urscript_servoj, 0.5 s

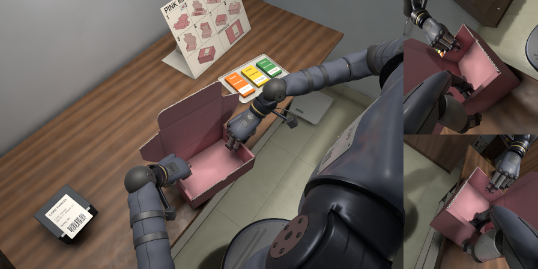R joints 17 49 -55 113 57 -43 -31, 372 -113 828, 10 4 -99, 25 97 7, 13, tips 16 35 123, 23 62 125, 7 64 125, -9 40 64, -21 39 58. L joints 19 33 -37 98 69 -68 -79, 449 114 839, 27 -7 -96, 25 97 0, 33, tips 15 -23 124, 24 -71 125, 6 -71 125, -10 -40 66, -21 -39 60. Torso joints 789. Base. Camera 136 355 1648, 36 -43 -83, -78 -63 -2
servoj([0.3045, 0.8552, -0.9679, 1.9803, 0.9971, -0.7527, -0.5488]) # right
rq_move(221) # right
set_thumb([0.016, 0.035, 0.123]) # right
set_index([0.023, 0.062, 0.125]) # right
set_middle([0.007, 0.064, 0.125]) # right
set_ring([-0.009, 0.040, 0.064]) # right
set_little([-0.021, 0.039, 0.058]) # right
servoj([0.3304, 0.5780, -0.6466, 1.7174, 1.2017, -1.1880, -1.3874]) # left
rq_move(166) # left
set_thumb([0.015, -0.023, 0.124]) # left
set_index([0.024, -0.071, 0.125]) # left
set_middle([0.006, -0.071, 0.125]) # left
set_ring([-0.010, -0.040, 0.066]) # left
set_little([-0.021, -0.039, 0.060]) # left
set_torso([0.789])
set_base([0.000, 0.000, 0.0000])

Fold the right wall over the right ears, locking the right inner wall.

servoj([0.3061, 0.8306, -0.9873, 1.9152, 1.0191, -0.7369, -0.5885]) # right
rq_move(255) # right
set_thumb([0.016, 0.046, 0.121]) # right
set_index([0.023, 0.058, 0.124]) # right
set_middle([0.006, 0.060, 0.124]) # right
set_ring([-0.011, 0.042, 0.059]) # right
set_little([-0.020, 0.039, 0.056]) # right
servoj([0.3355, 0.5739, -0.6478, 1.7087, 1.2033, -1.1903, -1.3896]) # left
set_thumb([0.015, -0.022, 0.124]) # left
set_ring([-0.010, -0.040, 0.067]) # left
set_base([0.000, 0.000, 0.0003])
